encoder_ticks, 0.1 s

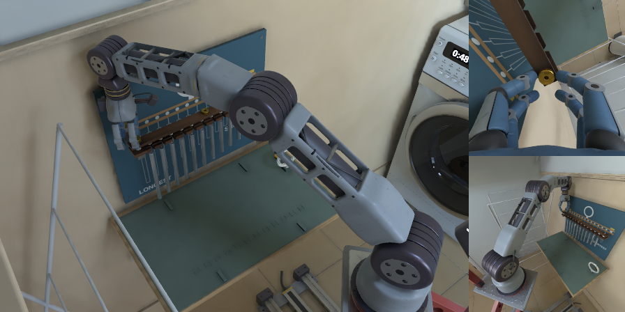R joints 17 48 48 0 83 -126, 949 -213 354, 1 0 -100, -32 95 0, 28, tips 19 -23 147, 18 22 146, -18 22 147, -18 -21 147. Torso joints 459. Base. Camera 505 582 1165, 14 -69 -71, -98 -19 -1
2243,2597,2596,2049,2994,614,28,19,-23,147,18,22,146,-18,22,147,-18,-21,147,459,0,0,2048

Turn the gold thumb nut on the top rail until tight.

2238,2578,2629,2047,2977,307,28,19,-22,147,18,22,146,-18,22,147,-18,-22,147,459,0,0,2048
